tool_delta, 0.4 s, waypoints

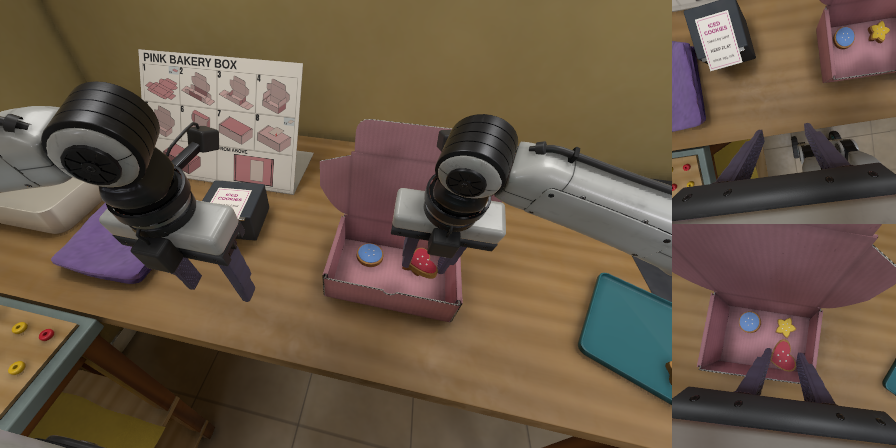R 148 420 315, 6 97 25, 97 0 -23, 46. L -166 383 246, 3 99 13, 97 0 -23, 75. Base. Head 14 46. Camera 1374, 0 72 69, 100 0 0

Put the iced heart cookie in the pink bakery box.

R492501534501500500498 L500500500 B500500500
